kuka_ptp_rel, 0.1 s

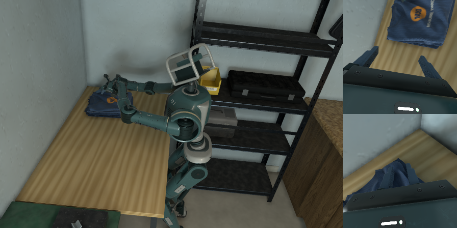R joints 59 31 -24 27 29 -33 -169, 721 -550 876, 73 -31 -61, -41 -91 -2, 33. L joints 90 -9 -82 66 66 -64 -10, 543 -213 1043, 45 -44 -78, -89 -14 -44, 108. Torso joints 392. Base. Camera 136 1404 2025, -1 -83 -55, -99 -5 9

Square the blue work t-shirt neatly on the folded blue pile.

R: PTP_REL {A1 -0.23, A2 0.47, A3 -0.11, A4 1.78, A5 -0.37, A6 -1.63, A7 0.77}
R: GRIP(36.0)
